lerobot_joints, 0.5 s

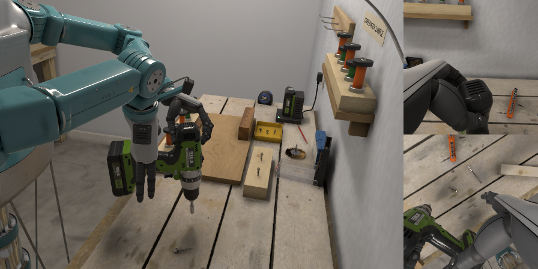R joints 87 21 -85 89 97 -81 146, 443 21 272, -20 79 -59, 6 -59 -81, 96, tips 20 -16 121, 27 143 97, 5 153 102. L joints 67 54 -79 120 30 -50 113, 508 119 260, 21 -65 -73, -96 -28 -2, 52, tips 11 -12 124, 15 -79 125, 1 -80 125. Torso joints 445. Base. Camera 663 -637 648, -15 89 -44, 98 18 3
{"right_j1.pos": 87.1, "right_j2.pos": 20.7, "right_j3.pos": -85.1, "right_j4.pos": 88.8, "right_j5.pos": 97.4, "right_j6.pos": -80.8, "right_j7.pos": 146.2, "right_grip.pos": 100, "right_thumb_x.pos": 19.8, "right_thumb_y.pos": -16.5, "right_thumb_z.pos": 121.5, "right_index_x.pos": 27.0, "right_index_y.pos": 143.0, "right_index_z.pos": 97.1, "right_middle_x.pos": 4.8, "right_middle_y.pos": 152.8, "right_middle_z.pos": 102.4, "left_j1.pos": 67.3, "left_j2.pos": 53.6, "left_j3.pos": -79.1, "left_j4.pos": 119.6, "left_j5.pos": 29.5, "left_j6.pos": -49.8, "left_j7.pos": 112.6, "left_grip.pos": 54, "left_thumb_x.pos": 11.4, "left_thumb_y.pos": -12.0, "left_thumb_z.pos": 124.3, "left_index_x.pos": 15.0, "left_index_y.pos": -78.6, "left_index_z.pos": 124.6, "left_middle_x.pos": 0.8, "left_middle_y.pos": -79.6, "left_middle_z.pos": 124.9, "t1.pos": 444.9, "forward.pos": 0.0, "left.pos": 0.0, "turn_left.pos": 0.0}

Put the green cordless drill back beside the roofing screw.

{"right_j1.pos": 84.3, "right_j2.pos": 36.0, "right_j3.pos": -78.9, "right_j4.pos": 90.9, "right_j5.pos": 106.0, "right_j6.pos": -85.2, "right_j7.pos": 131.4, "right_grip.pos": 100, "right_thumb_x.pos": 20.6, "right_thumb_y.pos": -16.7, "right_thumb_z.pos": 121.6, "right_index_x.pos": 27.1, "right_index_y.pos": 143.1, "right_index_z.pos": 97.0, "right_middle_x.pos": 4.8, "right_middle_y.pos": 152.6, "right_middle_z.pos": 102.5, "left_j1.pos": 72.9, "left_j2.pos": 52.5, "left_j3.pos": -80.3, "left_j4.pos": 118.3, "left_j5.pos": 42.0, "left_j6.pos": -63.3, "left_j7.pos": 109.5, "left_grip.pos": 38, "left_thumb_x.pos": 27.7, "left_thumb_y.pos": -72.4, "left_thumb_z.pos": 95.8, "left_index_x.pos": 19.7, "left_index_y.pos": -41.2, "left_index_z.pos": 112.7, "left_middle_x.pos": 3.0, "left_middle_y.pos": -58.6, "left_middle_z.pos": 118.6, "t1.pos": 445.3, "forward.pos": 0.0, "left.pos": 0.0, "turn_left.pos": 0.0}
